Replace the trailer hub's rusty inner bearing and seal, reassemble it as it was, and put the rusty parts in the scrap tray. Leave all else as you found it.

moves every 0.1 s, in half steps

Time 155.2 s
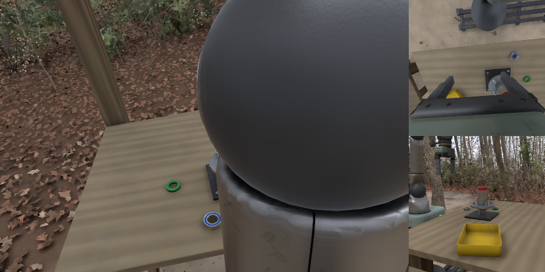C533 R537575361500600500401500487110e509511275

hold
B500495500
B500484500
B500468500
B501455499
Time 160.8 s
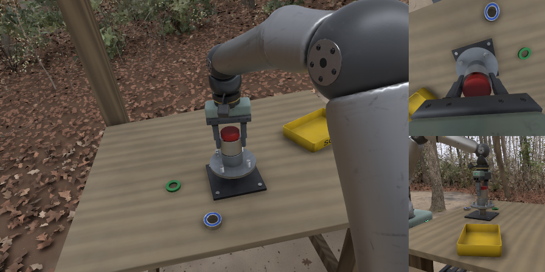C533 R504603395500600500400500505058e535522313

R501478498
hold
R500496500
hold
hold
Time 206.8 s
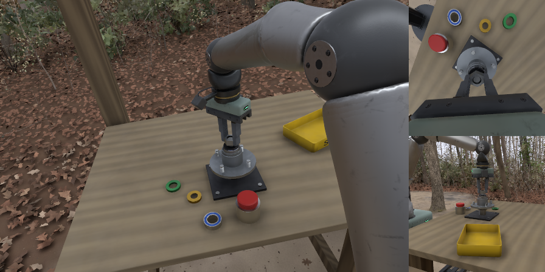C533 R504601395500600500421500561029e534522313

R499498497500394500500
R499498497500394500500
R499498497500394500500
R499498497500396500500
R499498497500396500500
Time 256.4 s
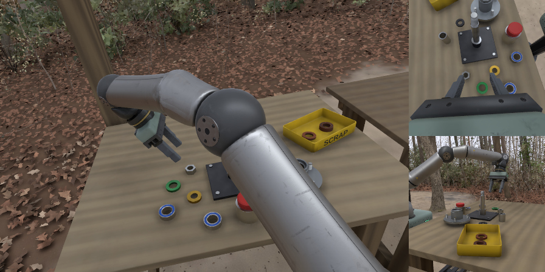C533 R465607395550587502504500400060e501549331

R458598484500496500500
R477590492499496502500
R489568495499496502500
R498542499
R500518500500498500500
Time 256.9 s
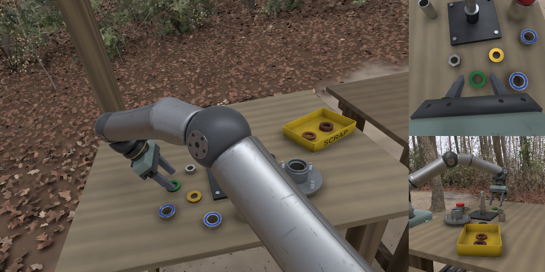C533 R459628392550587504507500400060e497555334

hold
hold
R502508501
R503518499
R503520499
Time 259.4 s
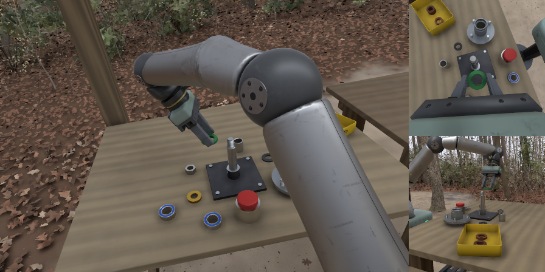C533 R494595394550587497494500400043e518535326

R585470505501508498500
R561492506500510500500
R532510502500508500500
R512512500
R504504501
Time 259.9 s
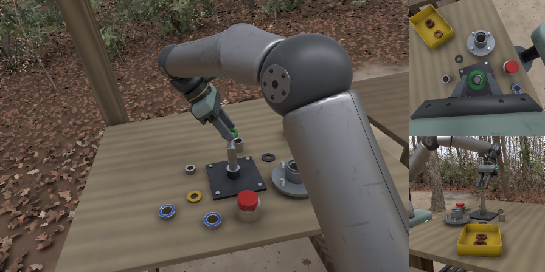C533 R505594395550587494488500401043e524531323

hold
hold
R498504499
R498508499
R498520499
R500532500
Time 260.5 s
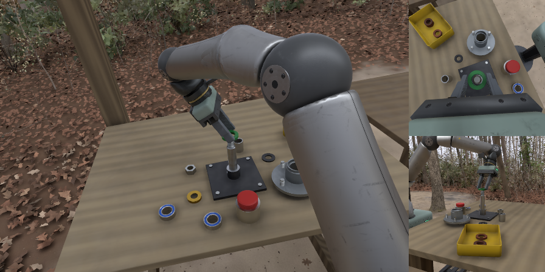C533 R505596395550587494488500401043e524531324

R500538500
R500540500
R500542500
R500546500
R498552499
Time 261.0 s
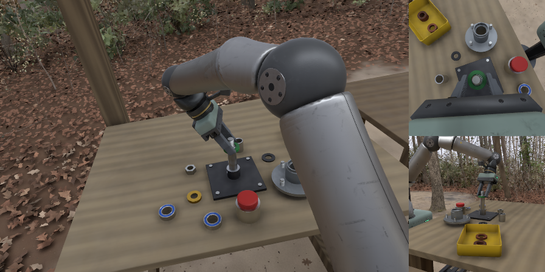C533 R505607395550586495488501401043e524533326

R498560499
R500560500
R500558500
R500550500
R498542499e505512515
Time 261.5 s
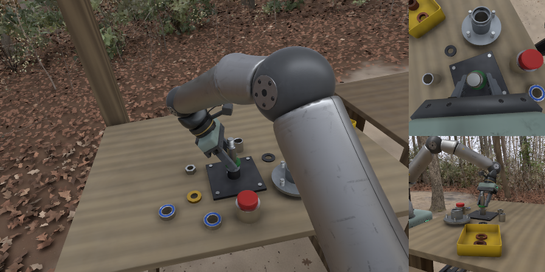C533 R505620395550586495488501401043e522536329

R498534499
R500528500
R498522499
R498520499
R498512499
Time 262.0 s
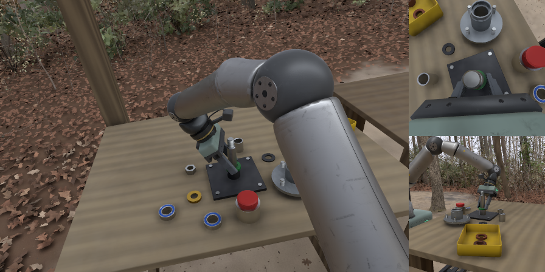C533 R505623395551586495488501401043e523537330

R500506500
R500504500
hold
R498504499499500502500
hold
R498504499499500502517
hold
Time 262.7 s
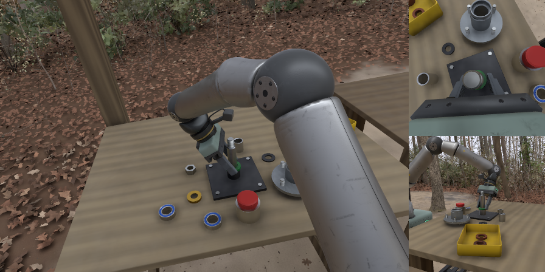C533 R505623395550586494488500401059e523537330

hold
hold
R500496500
R500480500
R500460500
R500432500
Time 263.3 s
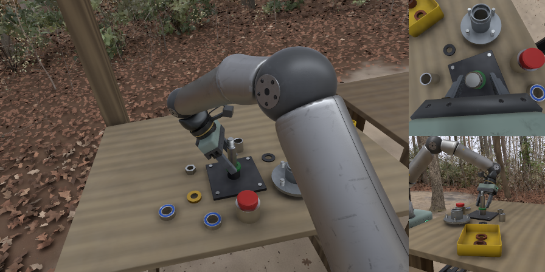C533 R505619395550587494488500401060e524536329

R501410498
R497400493
R492404483
R486428467
R479458452
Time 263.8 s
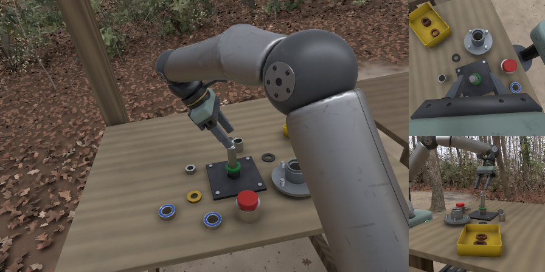C533 R504596392549587494488500401060e525529321

R471500438
R468534429
R469554427
R471566431
R471574435
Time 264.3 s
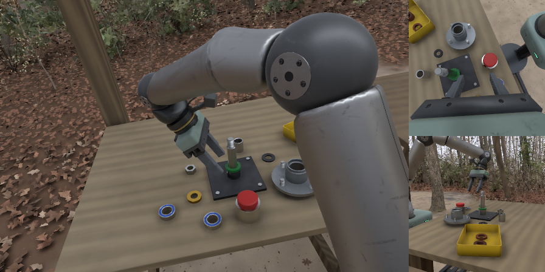C533 R496602374550587494488501401060e524524312

R472578441
R475578443
R477576447
R481562459
R488542475
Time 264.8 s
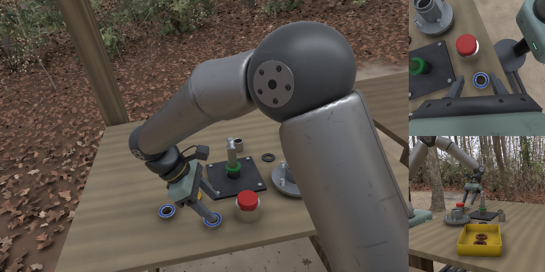C533 R489624358550586494488500401060e519525313

R493520488
R498506496
hold
hold
R502514501
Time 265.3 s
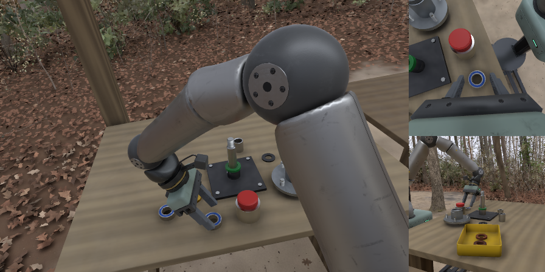C533 R488627356550587494488500401060e518526313

R503526502
R503526502
R502520501
R501512498
hold
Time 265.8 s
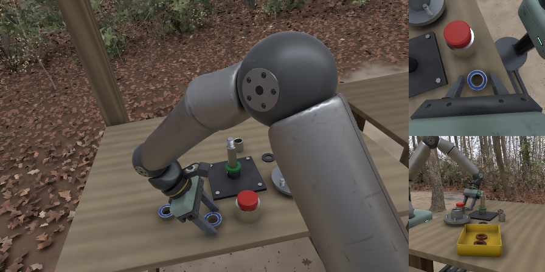C533 R488632356550587494488500401060e517528315

R500500500
hold
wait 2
R500500500500500500467
hold
hold
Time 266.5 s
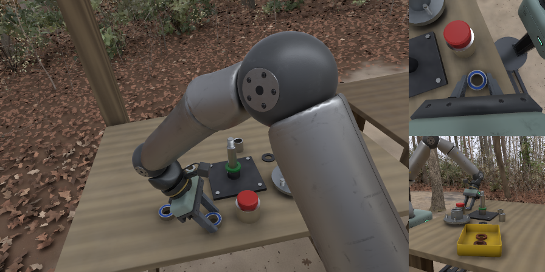C533 R488632356550587494488500401043e517528315

hold
R500490500
R500470500
R501444506
R506418513
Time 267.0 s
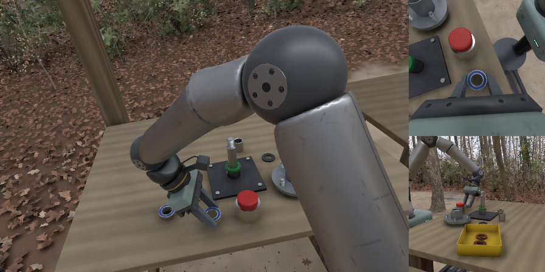C533 R488626357549587494488500401043e519526313

R511406527
R517408540
R523418553
R529426562
R532436571
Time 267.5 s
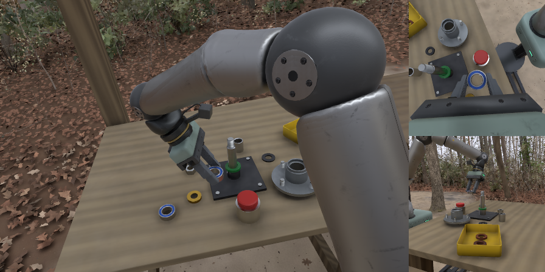C533 R493604367549587494488500401043e524523310

R536448581
R537462586
R539474590
R535490578
R523506553
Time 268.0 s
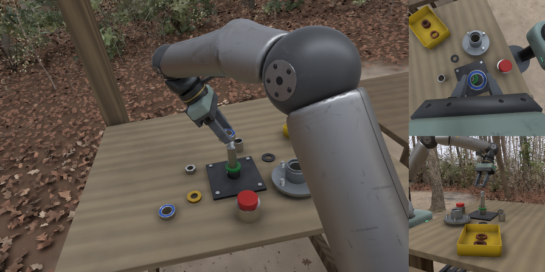C533 R504593392549587493488500401043e524529321

R510510528
R505506510
R502502501
hold
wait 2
R498502499
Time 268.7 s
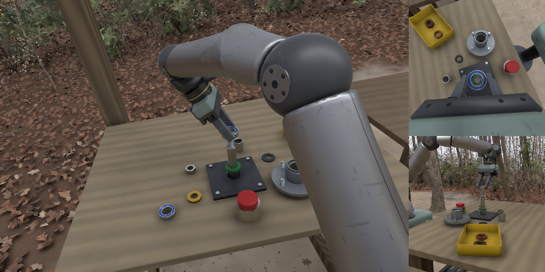C533 R505594395550587494488500401043e524531323

R499508497
R501520498
R500530500
R500536500
R500536500
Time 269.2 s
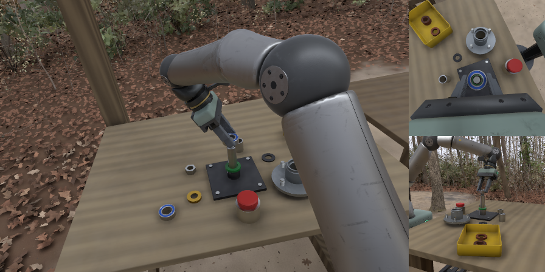C533 R505601395550587494488500401043e524531324

R500540500e504510512
R500546500e505512515
R500554500e497512515
R498562499e495514516
R498558499
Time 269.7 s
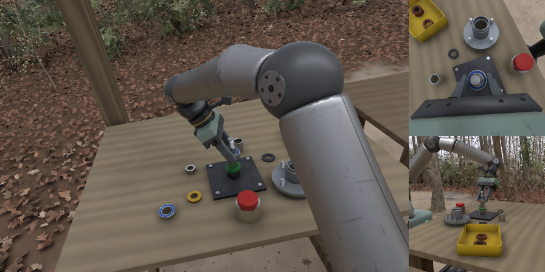C533 R505612395550587494488500401043e524534328

R498546499
R498532499
R500524500
hold
hold
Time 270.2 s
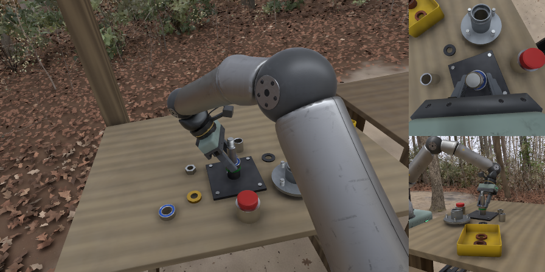C533 R505621395550586494488500401043e523536329

R498506499
R498502499
hold
hold
R500502500500500500517
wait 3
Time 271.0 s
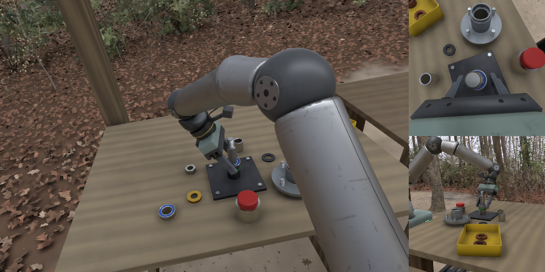C533 R505621395550586494488500401060e523536329

R500488500
R500468500
R500442500501500503500
R500418500500498507500
R501404506500498512500
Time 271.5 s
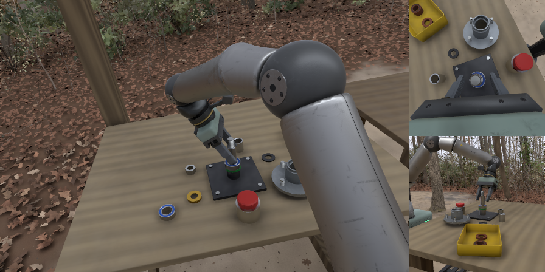C533 R505609395548588495489500401060e525533326

R503402517501496517500
R507424533501496520500
R509456549503496521500
R511498564501496520492
R514536574501496520500
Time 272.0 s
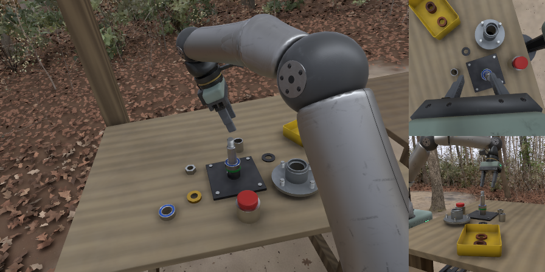C533 R507593406531595497492500400058e530533327

R515564576503496521500
R513576571503496521500
R511582564500496522500
R511588560500496522500
R508576546503496521500
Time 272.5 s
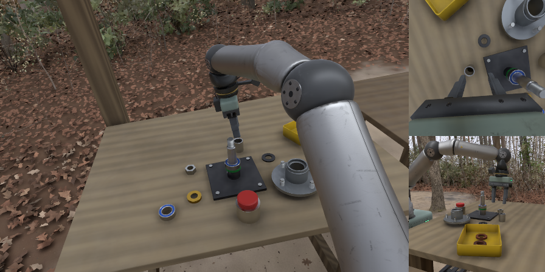C533 R510614425511599498496499400052e536546341

R504556531503496521500
R502532516502496516500
R501512506
hold
hold
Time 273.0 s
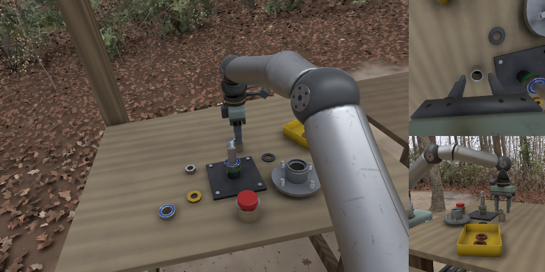C533 R511622429500600500499500400052e540550345

hold
R498510499
R498522499
R500532500
R500534500
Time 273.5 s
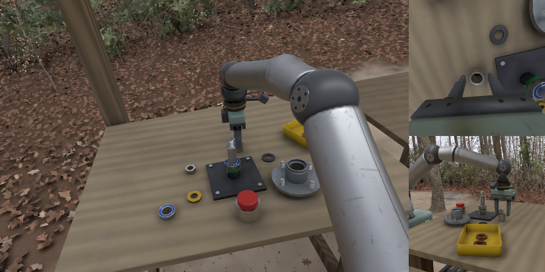C533 R511627429500600500499500400052e540551345

R500528500
R500516500
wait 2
R500500500
hold
R500500500500500500473
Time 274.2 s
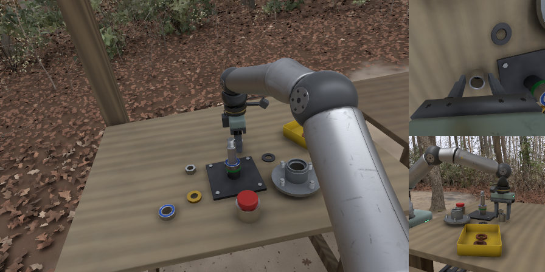C533 R511630429500600500499500400052e540552346

hold
hold
hold
R500498500
R498484499
R499464497500502500500
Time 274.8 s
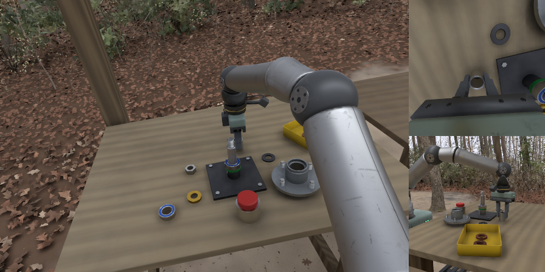C533 R511628429500600500498500400031e540551346

R500436493500504500500
R499416487500504500500
R494408477500504500500
R491412466500504500500
R490420453500504500500
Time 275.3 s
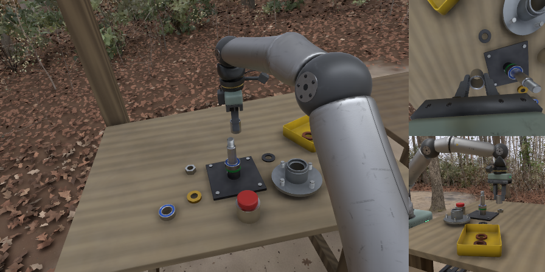C533 R509605423500600500495500400031e540542339

R488426442500504500500
R486436431499504502500
R485448424497504501500
R483462420498504499500e509448434
R482476421500504500500
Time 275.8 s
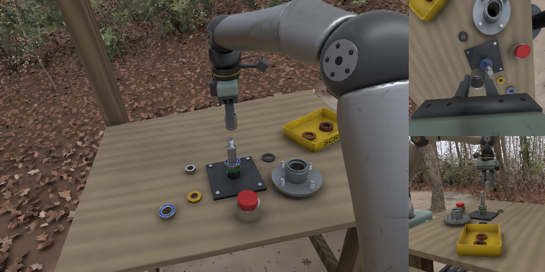C533 R505591402500600500490500400031e541527322

R489494440500506500500
R492510464
R497512486
hold
hold
hold
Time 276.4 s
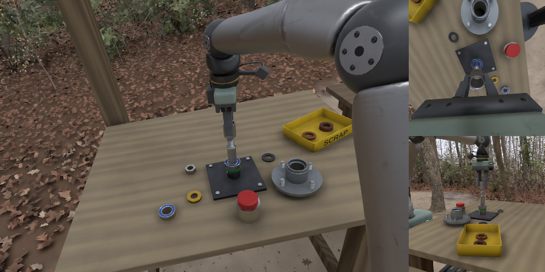C533 R504592395500600500488500401031e542522314

R500502500
R499506502
R499520502
R500532500
R500536500
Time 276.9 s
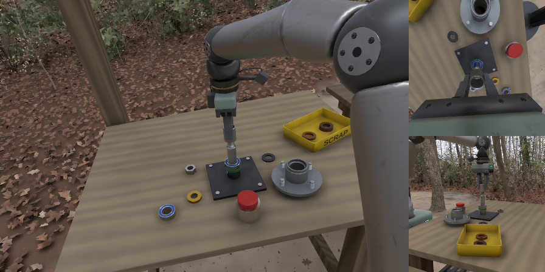C533 R503596395500600500488500401031e542523315

R500536500
R500540500
R500544500
R500550500
R500554500
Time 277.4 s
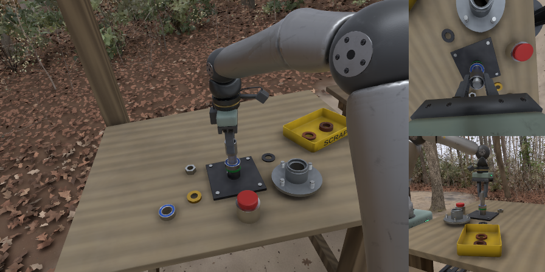C533 R504608396500600500488500401031e542524317

R500542500
R500522500
R500508500
R500502500
hold
hold
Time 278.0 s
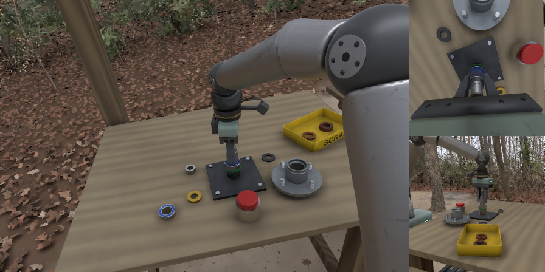C533 R504614396500600500488500401031e542525319

R500502500500502500521
hold
hold
hold
R500488500500502500500
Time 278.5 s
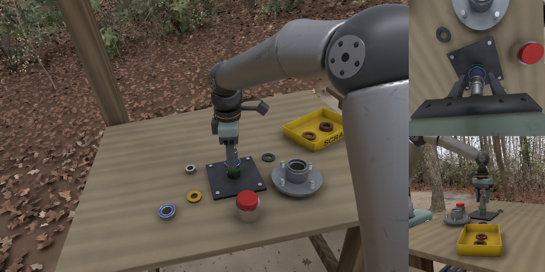C533 R504614395500600500487500401052e542525319

R500470500500510500500
R507460497500516500500
R518464495500518500500
R544478488500518500500
R575496480500516500500
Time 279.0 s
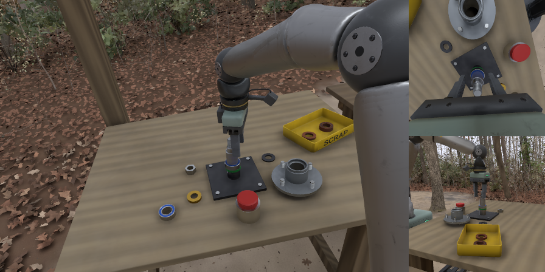C533 R511607393500600500473500404052e543522314

R597510475500516500526
R601520473500516500500
R601526473498516499500
R601528473498518499500
R589526477500518500500
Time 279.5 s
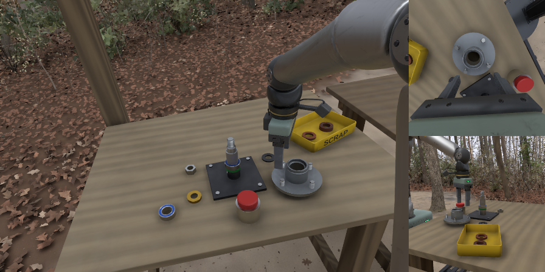C533 R539613386500600500457500410078e550518305

R564520482500516500500
R538514489500512500500
R515506495
hold
hold
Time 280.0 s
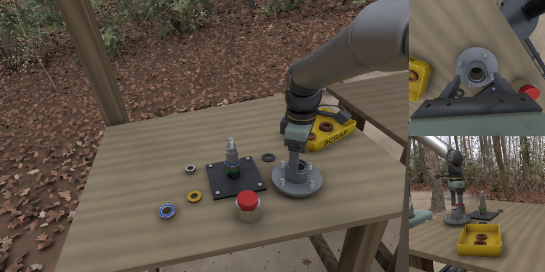C533 R546615384500600500451500413078e552517303

R500514500
R500530500
R500546500
R500552500
R499540502
